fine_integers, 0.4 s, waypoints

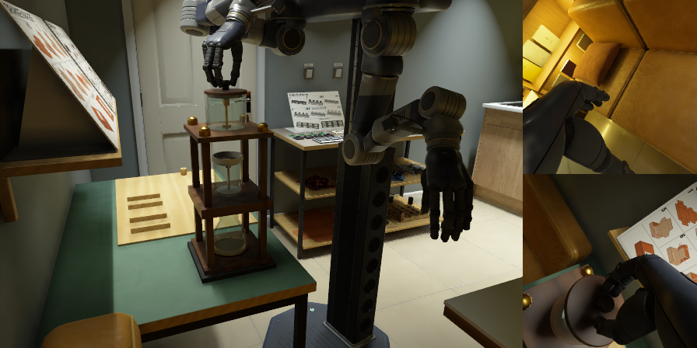R 442 45 480, 2 0 -100, 95 33 2, 36, tips 15 22 124, 24 72 125, 6 72 126, -10 41 62, -21 40 57. L 223 481 237, 0 0 -100, -70 -72 0, 96, tips 15 12 123, 21 -106 124, 4 -106 125, -13 -107 122, -28 -104 102. Base. Camera 853 857 547, -51 -80 -32, -85 53 0
44158,4536,47966,18117,25414,155,3568,1468,2174,12434,2426,7235,12497,585,7249,12567,-962,4074,6247,-2144,3960,5667,22331,48131,23677,-29091,11806,30,9600,1503,1198,12309,2111,-10566,12424,401,-10620,12530,-1256,-10690,12154,-2816,-10436,10223,0,0,0

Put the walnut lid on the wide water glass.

44127,4477,48115,18118,25413,158,4145,1468,1745,12434,2326,7642,12497,585,7657,12467,-962,4099,6553,-2070,3913,5985,22336,48133,23670,-29079,11801,40,9600,1501,1198,12309,2112,-10566,12424,401,-10620,12530,-1257,-10690,12154,-2817,-10436,10223,11,7,3
